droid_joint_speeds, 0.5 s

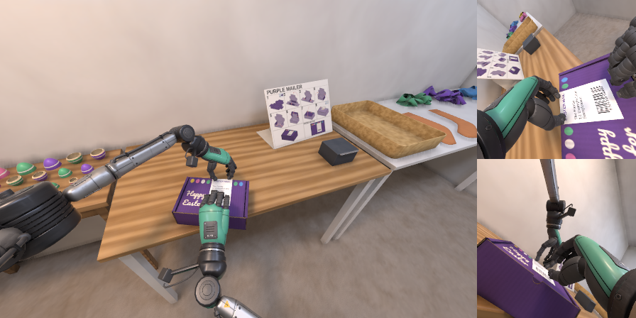R joints 7 6 -61 100 -90 -60 81, 439 74 114, 86 -6 -50, 50 10 86, 20, tips 15 29 125, 21 64 125, 3 65 125, -12 65 121, -27 67 109. L joints 67 29 -67 69 90 -61 -46, 573 61 91, 1 0 -100, -26 97 0, 35, tips 14 -22 124, 21 -72 125, 4 -73 125, -13 -73 121, -28 -75 109. Torso joints 277. Base. Head 0 35. Camera 125 0 561, 76 0 -65, 0 -100 0

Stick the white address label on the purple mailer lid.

[-0.19, 0.33, 0.06, 0.50, 0.08, 0.02, -0.14, 0.48, 0.000, -0.030, 0.000, 0.000, 0.029, 0.000, 0.000, 0.030, 0.000, 0.000, 0.029, 0.000, 0.000, 0.028, 0.000, -0.14, 0.44, 0.01, 0.87, -0.15, 0.05, 0.46, 0.60, 0.002, -0.003, 0.000, -0.001, 0.003, 0.001, 0.000, 0.000, 0.000, 0.000, 0.000, 0.000, 0.000, 0.000, 0.000, 0.000, 0.000, 0.000, 0.000, 0.00, 0.00]
